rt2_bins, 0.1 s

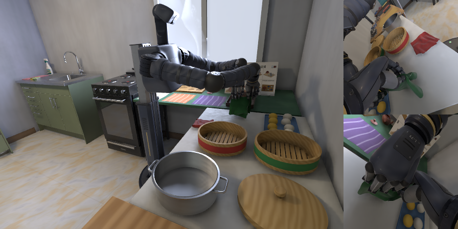R 549 133 140, -1 -1 -100, 8 100 -1, 0, tips 16 48 121, 21 59 125, 4 55 125, -13 51 122, -27 53 109. L 464 140 142, 0 0 -100, 8 100 0, 0, tips 16 -45 122, 22 -59 126, 4 -58 125, -12 -53 122, -28 -54 109. Base. Camera 528 -1026 521, -38 84 -39, 92 38 -8

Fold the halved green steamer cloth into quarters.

0 128 127 125 129 127 129 255 128 128 128 128 128 128 128 128 128 128 128 128 128 128 128 128 127 125 128 128 129 254 128 128 128 128 128 128 128 128 128 128 128 128 128 128 128 128 128 128
